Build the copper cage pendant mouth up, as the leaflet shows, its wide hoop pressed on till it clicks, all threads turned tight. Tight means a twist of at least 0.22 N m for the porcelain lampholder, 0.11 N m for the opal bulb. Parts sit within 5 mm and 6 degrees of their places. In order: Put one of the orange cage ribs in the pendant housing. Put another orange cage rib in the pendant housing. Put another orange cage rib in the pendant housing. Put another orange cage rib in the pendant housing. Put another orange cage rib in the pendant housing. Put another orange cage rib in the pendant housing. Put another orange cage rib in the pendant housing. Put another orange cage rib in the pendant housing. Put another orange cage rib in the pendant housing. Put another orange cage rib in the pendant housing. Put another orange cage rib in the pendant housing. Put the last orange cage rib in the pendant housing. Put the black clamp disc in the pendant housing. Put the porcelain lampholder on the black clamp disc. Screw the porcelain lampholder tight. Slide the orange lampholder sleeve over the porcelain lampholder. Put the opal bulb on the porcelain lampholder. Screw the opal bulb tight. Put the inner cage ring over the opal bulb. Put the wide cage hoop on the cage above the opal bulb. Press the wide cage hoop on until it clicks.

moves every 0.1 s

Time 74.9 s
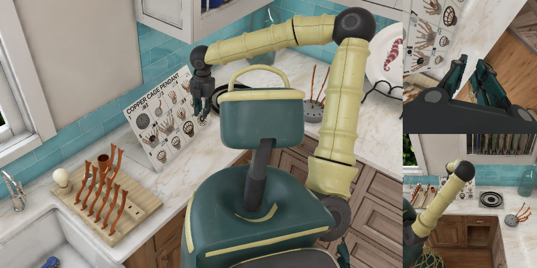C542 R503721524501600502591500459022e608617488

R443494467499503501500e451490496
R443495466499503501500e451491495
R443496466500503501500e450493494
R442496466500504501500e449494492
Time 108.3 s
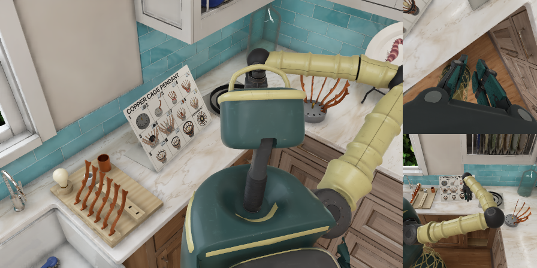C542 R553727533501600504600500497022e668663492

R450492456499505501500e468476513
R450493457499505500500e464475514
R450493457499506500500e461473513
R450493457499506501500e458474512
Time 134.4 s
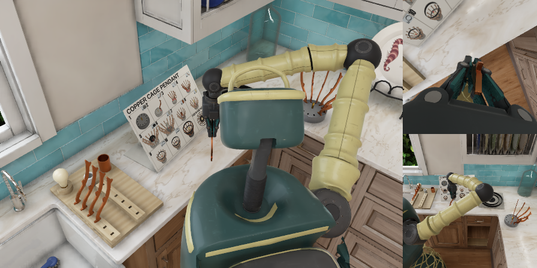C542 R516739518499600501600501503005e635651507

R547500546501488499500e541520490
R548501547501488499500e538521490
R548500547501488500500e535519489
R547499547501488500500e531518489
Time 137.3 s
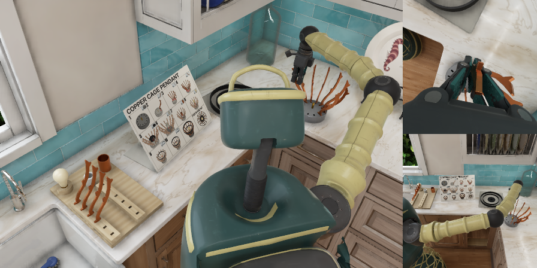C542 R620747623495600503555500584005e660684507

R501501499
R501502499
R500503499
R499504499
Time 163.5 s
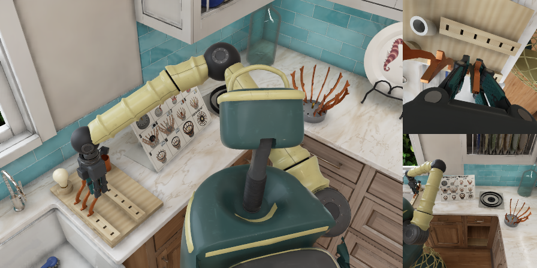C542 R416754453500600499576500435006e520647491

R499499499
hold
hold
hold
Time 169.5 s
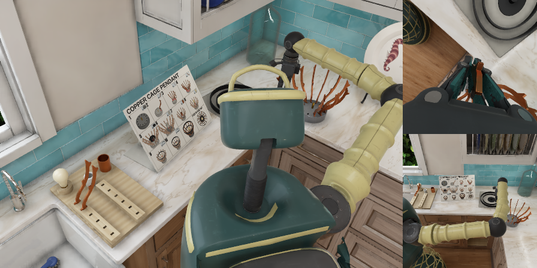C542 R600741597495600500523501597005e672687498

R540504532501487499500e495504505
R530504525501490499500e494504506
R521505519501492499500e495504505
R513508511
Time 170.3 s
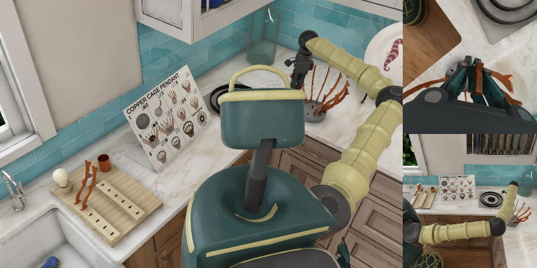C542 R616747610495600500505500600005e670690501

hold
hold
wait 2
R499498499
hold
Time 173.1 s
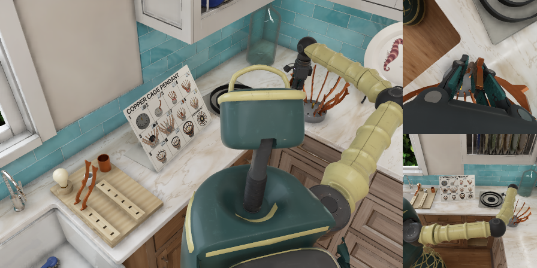C542 R616754610495600501505500600029e670692501

hold
hold
hold
R504496499500502500500
R510492497500505500500
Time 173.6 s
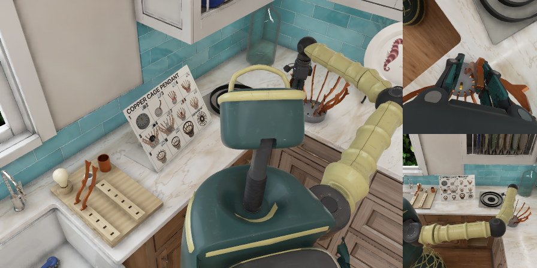C542 R616754610495600500506500600034e670692500

R515486492500509500500e511498490
R517482487500512500500e515500487
R510481481500515500500
R500483474500516499500
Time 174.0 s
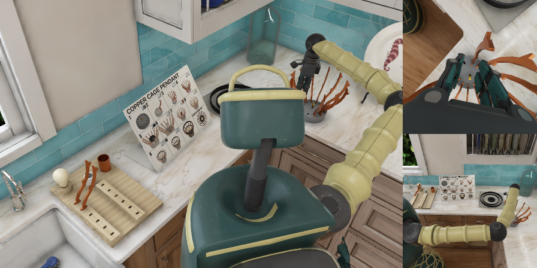C542 R623747605494600502524500597034e677691495

R484485465499517499500
R471487457499519500500
R462490453499519500500e513498485
R456493453499517500488e509498489
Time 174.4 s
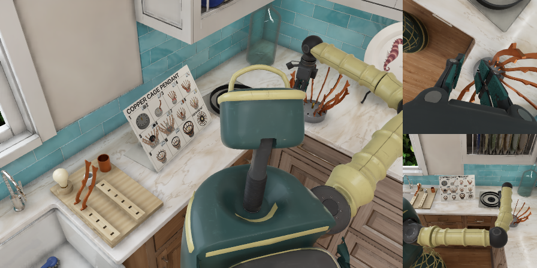C542 R613742588496600503549499587034e684689487

R452495454499516500500e503495495
R450495455499515500500e499493499
R448496456499514500500e495494504
R448497457499513500500e492493507
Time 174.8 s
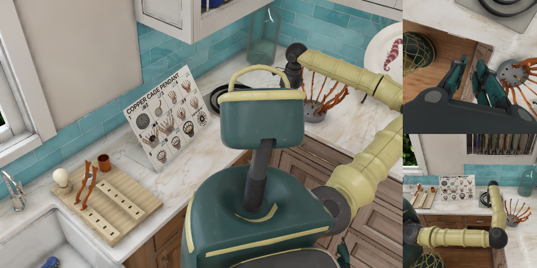C542 R593740568497600504568499574022e684687486

R447498458498513500500e488491511
R447499459498513501500e485489513
R446499459499513501500e482487515
R446499459499512500500e479485517
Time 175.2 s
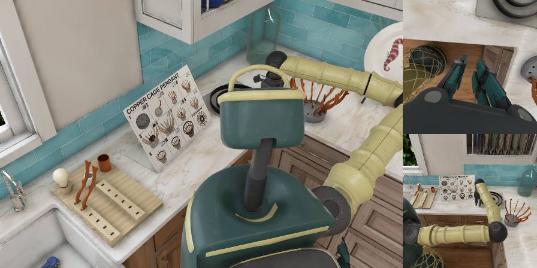C542 R571739550498600504581499559022e679682490

R446499459499512500500e474482519
R446499460499512500500e470483521
R446500460499512500500e468483522
R446500460499512501500e463483523
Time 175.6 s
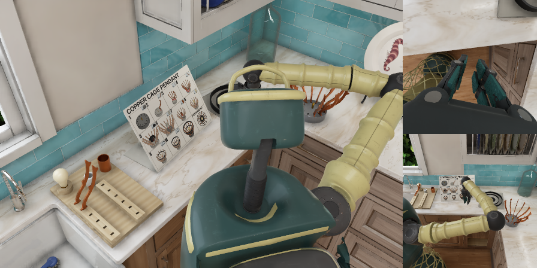C542 R549739532500600504590499543022e666674499

R445500460499511501500e459481523
R445501460499511501500e454479522
R445501460499512501500e450478521
R445500460499512500500e446480521
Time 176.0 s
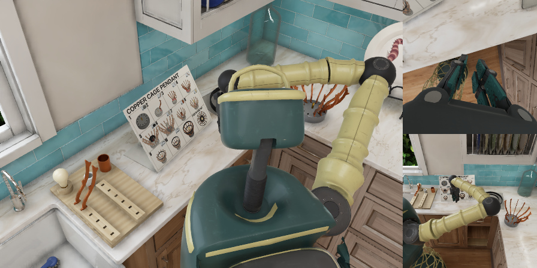C542 R527739515500600503596500526022e646665508

R445500461499511500500e443480519
R445501462499511501500e440480515
R445501462499512501500e438480512
R445501461499512501500e434482509
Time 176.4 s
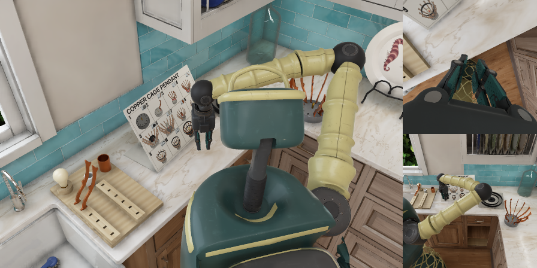C542 R504739498500600503600499509022e620656514

R444501462499511501500e434483506
R443501462499511501500e433485503
R444502462499512501500e432487499
R443502463500512501500e432488495
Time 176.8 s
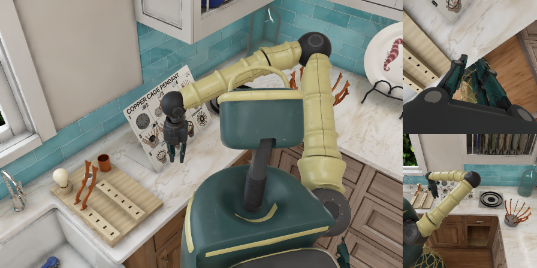C542 R481740481501600502600499491022e591649515

R443502464500512501500e432490492
R443502464499512501500e433491488
R442502465499512501500e434493485
R442503466500512501500e435496482
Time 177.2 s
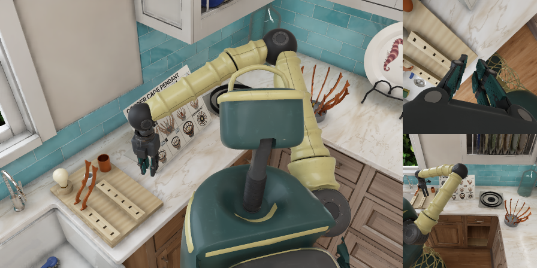C542 R457741466501600501596499473022e562644509

R441504467500512501500e437498479
R440504468499512502500e438500476
R438504472499513502500e440503475
R438505476500513501500e442507474
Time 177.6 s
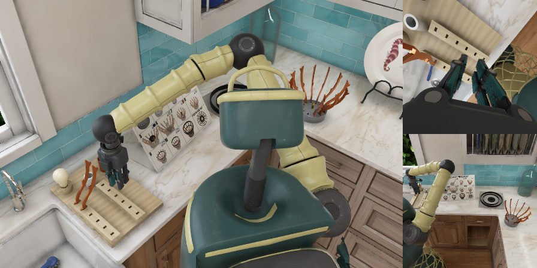C542 R432742452501600500590499456022e536644498

R440508484500513501500e447511475
R444509493500513502500e455513479
R454509504500511502500e466514485
R466509511500508501500e476514491
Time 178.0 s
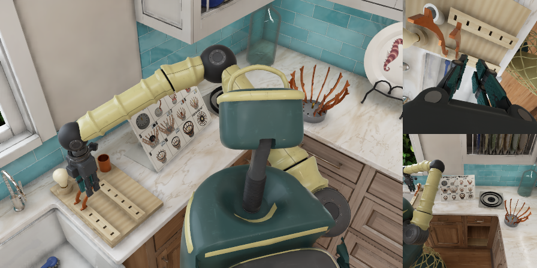C542 R409745448501600500580499440022e516649489

R478508511500506501500e486515499
R486506508e493514504
R493503504500501501500e497509503
hold
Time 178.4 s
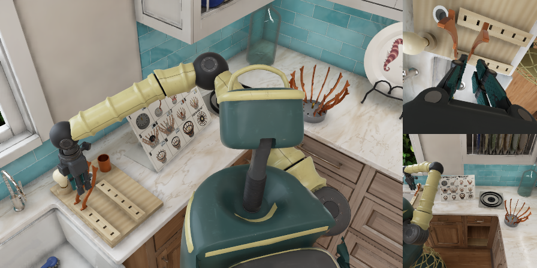C542 R403748452500600500576499435022e512655489

hold
hold
R501500501
hold
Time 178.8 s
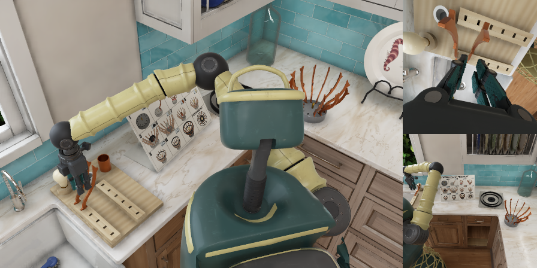C542 R403748452500600500576500435022e512655489

R501501501
R502502503
R505505507500501501500
R508508512
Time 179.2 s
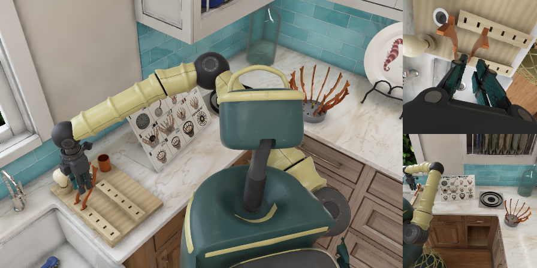C542 R404749453500600500576500435022e513655490

R510509513499500501500
R510509512e510506512
R509509509e507506509
R506506506e505503505
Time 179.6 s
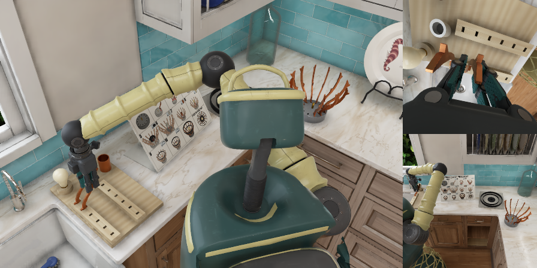C542 R408753459499600499576500435022e517657495

R503503503e502501502
Re500500501
R501500501
hold
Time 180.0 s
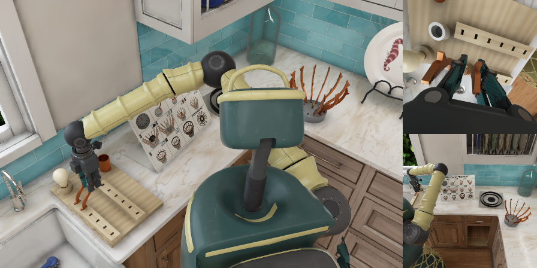C542 R409754460499600499576500435022e518657495

R500500500500500500478
hold
R500500499
hold
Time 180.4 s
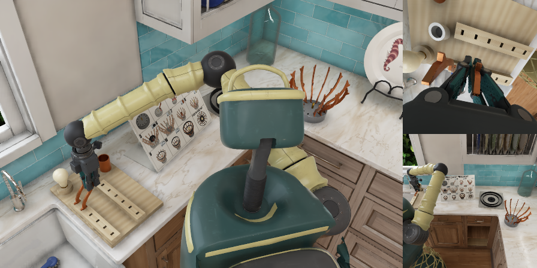C542 R409754460499600499576500435005e518657495

hold
hold
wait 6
R500494500
R500486500
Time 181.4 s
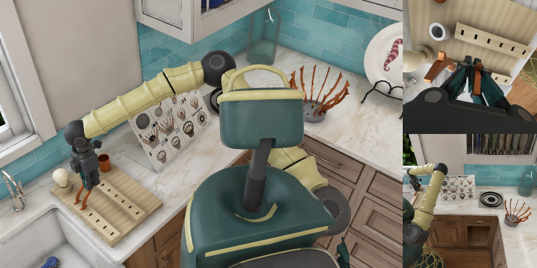C542 R409753460499600499576500435005e518656495

R500477500e505491498
R501472500e506491498
R501476500e505492498
R500484500e503494498
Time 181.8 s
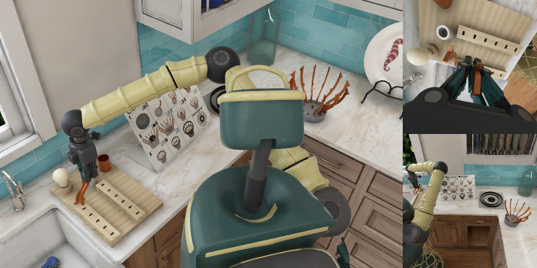C542 R409742460499600499576500435005e520652494

R500493500e501497499
hold
R500499500
hold
R501500500
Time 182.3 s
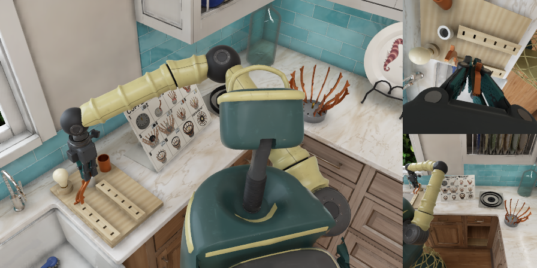C542 R409741460499600499576500435005e521651494

R505500502500498500500
R512499506500495500500
R523498511500491500500e521500514
R534498515500487499500e532501520
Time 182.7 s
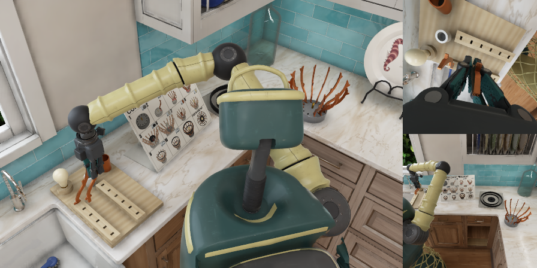C542 R416741463499600500582501443005e526651497

R545498521500483499500e543501525
R552497526500479499500e552502527
R556497529500477499500e557505527
R557499530500476499500e559508525
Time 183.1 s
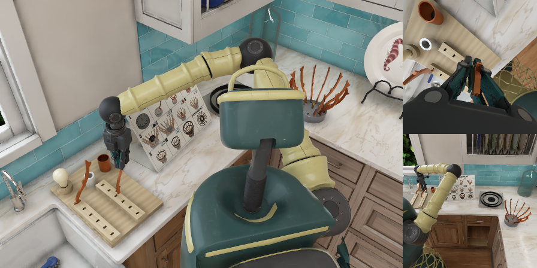C542 R438740475499600500596501471005e547652509

R558499531500476499500e560509522
R558499531500476499500e561511519
R557499531500476499500e563512516
R558500532500476498500e562513512
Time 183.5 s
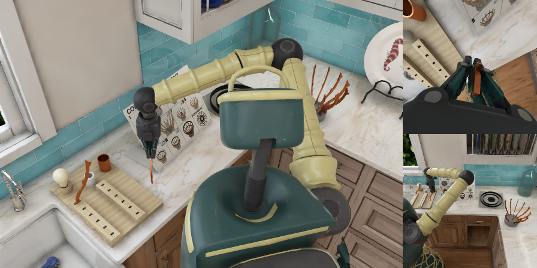C542 R463740489499600500600501507005e574657518

R557500532500475499500e563513508
R557500531500475499500e563515505
R557499531501476499500e563516502
R557499532501476499500e563517498
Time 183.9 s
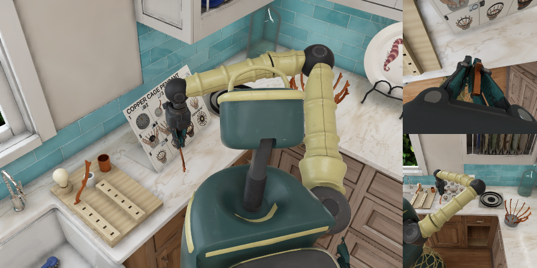C542 R487740504499600501590501543005e602663521

R557500532500476499500e562517494
R556500532500476499500e561517491
R556500532501475500500e559518488
R556500532501475500500e558519485
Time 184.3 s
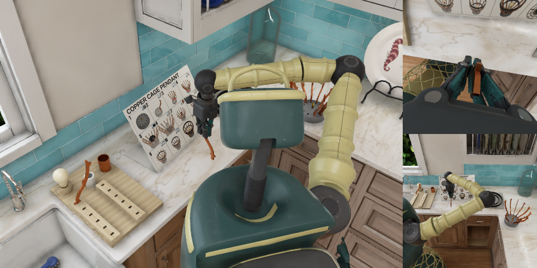C542 R511740518498600501569501572005e629671518

R557500532500476499500e555520483
R557500532500476499500e552518480
R556500532500476500500e549518478
R556500532500476500500e546518477
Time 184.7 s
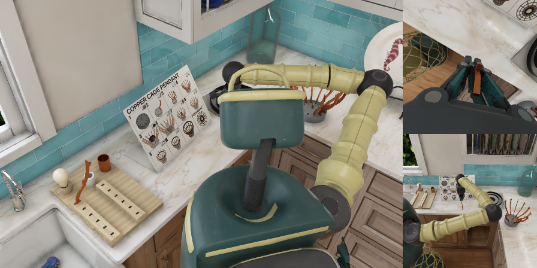C542 R536740532497600500539501592005e653680510

R556500532501475500500e542517476
R556500532501475500500e540516475
R556500532500476500500e535515476
R556500532500476500500e531514477
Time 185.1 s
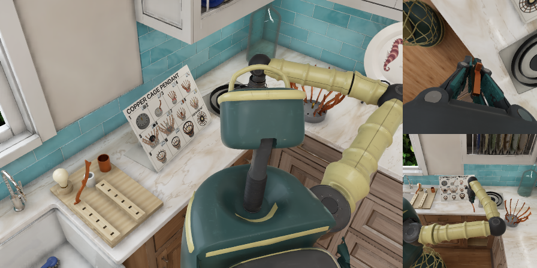C542 R560740547496600499503501600005e670687500

R556501532500476500500e527513478
R557500532501476500500e524512479
R556500533501476500500e520511482
R556500532500475500500e517509484
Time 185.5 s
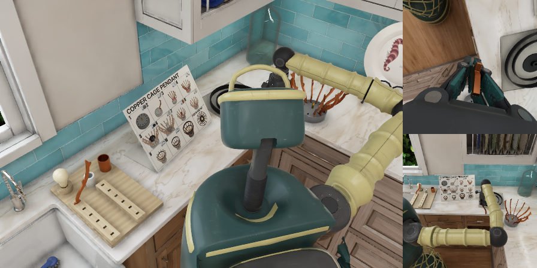C542 R584741561495600498467500594005e681693491

R555501532500475500500e514508486
R557501532501476500500e512506487
R556502532501476499500e508507492
R554502531501477499500
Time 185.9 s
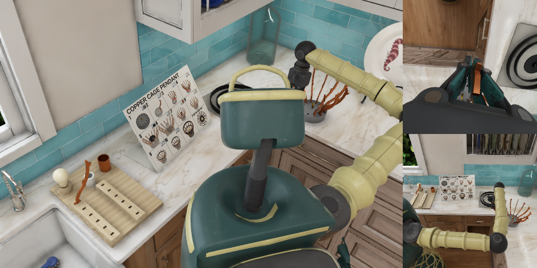C542 R608742575496600497436500577005e687696485

R548504529500479500500
R542503525500482500500
R533504519501486499500
R524506514501490499500
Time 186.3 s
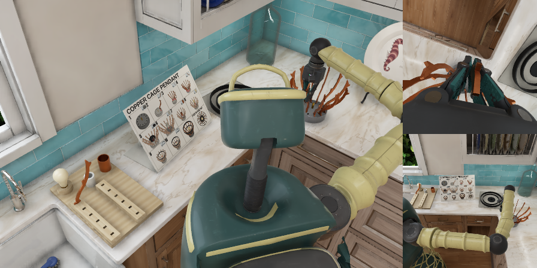C542 R625744585497600495419500559005e688697484

R514508508501494499500
R505508504501497500500e500505501
R501504501e500504501
R500501500e500503501
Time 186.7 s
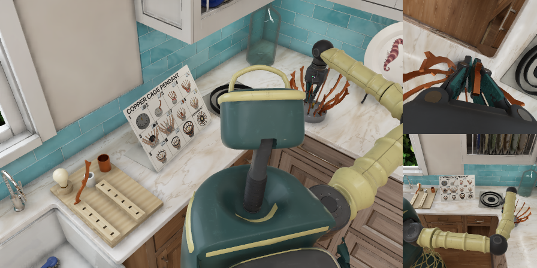C542 R628747587497600496417499555005e688699484

hold
hold
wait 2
R498498499
hold
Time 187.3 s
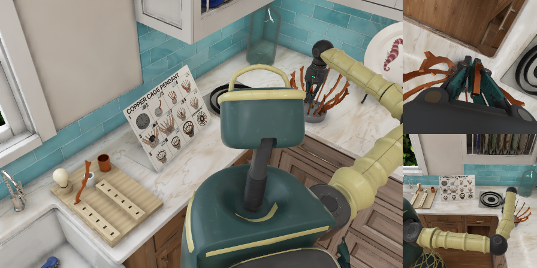C542 R628747587497600496417499555005e688699484

R499498499
hold
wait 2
R499500499
R498501499
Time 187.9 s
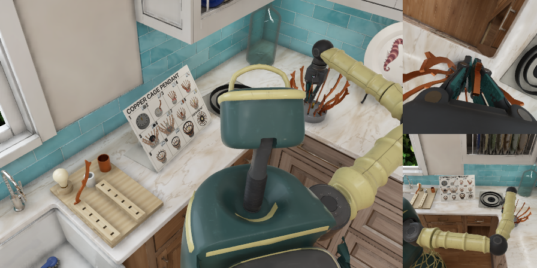C542 R628747587497600496417499555005e688699484

R498502499
R499503500
R500504500
R499504499
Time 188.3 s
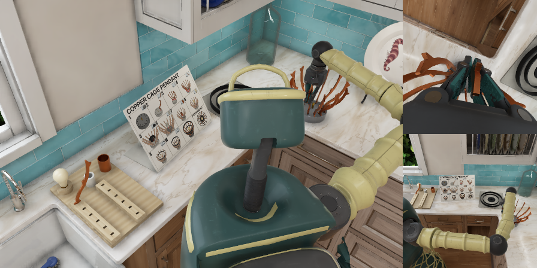C542 R627749587497600496417499555005e688699484

R499504499
R499504500
R499504500
R499504499
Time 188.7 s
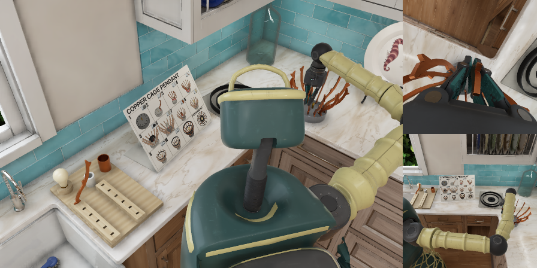C542 R627750587497600496417500555005e688700484

R499505499
R499505500
R499504500
R499504499
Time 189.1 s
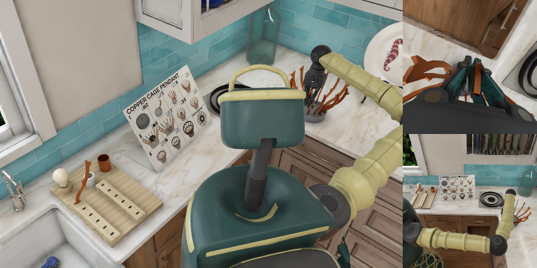C542 R627753587497600496417500555005e688700484

R499503499
hold
hold
hold
R499499500500500500528
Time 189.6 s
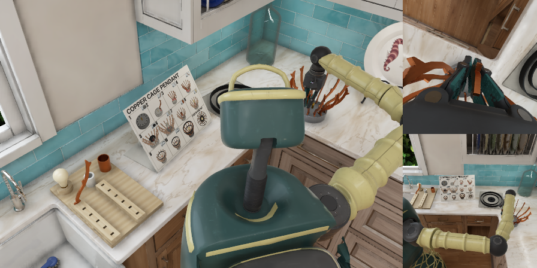C542 R627754587497600496417499555005e688700484

hold
hold
hold
hold
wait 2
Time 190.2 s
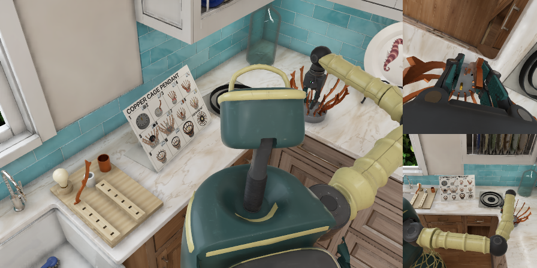C542 R627754587497600496417499555034e688700484

R499499499
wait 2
R503495504
R506490510500502500500
R507483517500505499500
